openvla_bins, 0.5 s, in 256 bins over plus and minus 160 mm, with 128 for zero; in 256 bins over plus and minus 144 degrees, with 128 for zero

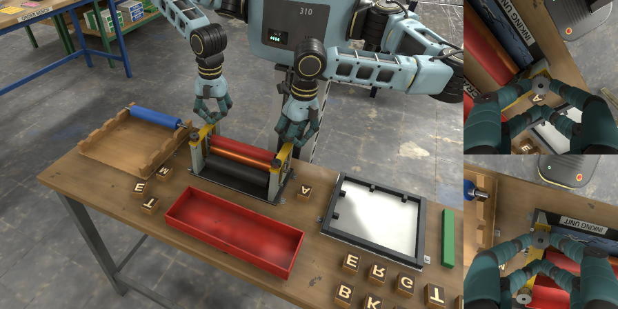R -53 -105 872, 1 74 67, 98 13 -15, 18, tips 19 -17 129, 19 17 130, -19 5 126, -19 -5 126. L 166 -38 796, 1 74 67, 87 -34 36, 18, tips 18 17 129, 19 -17 130, -19 -4 125, -19 5 126. Base. Camera 1469, -1 -74 -67

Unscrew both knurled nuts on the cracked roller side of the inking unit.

141 124 132 128 91 94 7 128 128 128 128 128 128 128 128 128 128 128 128 134 120 137 127 91 94 6 128 128 128 128 128 128 128 128 128 128 128 128 128 128 128
